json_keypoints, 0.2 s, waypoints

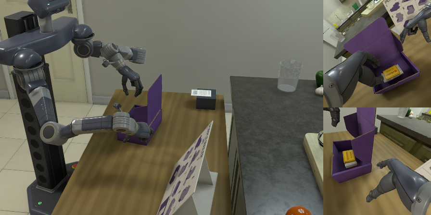R 558 -130 100, -36 29 -88, 63 78 0, 96, tips 15 -12 123, 24 105 125, 6 106 126, -10 40 66, -21 39 60. L 435 71 202, 7 -11 -99, -100 -7 -6, 34, tips 15 -23 125, 23 -71 126, 7 -73 125, -10 -40 66, -21 -39 59. Base. Camera 1160 -1297 1008, -33 80 -50, 92 38 0
{"right": {"points": [601.7, -164.9, 205.9, 521.7, -175.1, 99.8, 594.3, -84.7, 99.7], "thumb": [15.0, -12.4, 122.7], "index": [23.7, 105.1, 124.5], "middle": [6.4, 105.9, 125.6], "ring": [-9.6, 39.8, 66.4], "little": [-21.4, 39.2, 59.6]}, "left": {"points": [426.9, 84.2, 321.2, 407.8, 69.4, 200.6, 461.9, 73.4, 203.8], "thumb": [15.1, -22.6, 124.6], "index": [23.3, -71.3, 125.6], "middle": [6.7, -72.6, 125.5], "ring": [-10.1, -40.4, 65.7], "little": [-21.2, -39.2, 59.3]}, "base": [0.0, 0.0, 0.000]}

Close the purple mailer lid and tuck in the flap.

{"right": {"points": [617.0, -136.2, 189.9, 536.9, -146.4, 83.9, 609.2, -55.7, 83.9], "thumb": [15.0, -12.6, 123.6], "index": [23.9, 105.8, 124.3], "middle": [6.4, 106.1, 125.6], "little": [-20.9, 38.4, 59.0]}, "left": {"points": [449.9, 72.3, 364.5, 431.7, 56.6, 244.0, 483.8, 60.4, 247.0], "thumb": [15.2, -23.8, 124.6], "index": [23.3, -68.2, 125.1], "middle": [6.7, -70.1, 125.4], "ring": [-10.2, -41.1, 65.7], "little": [-21.5, -39.3, 58.6]}, "base": [0.2, -0.3, 0.000]}
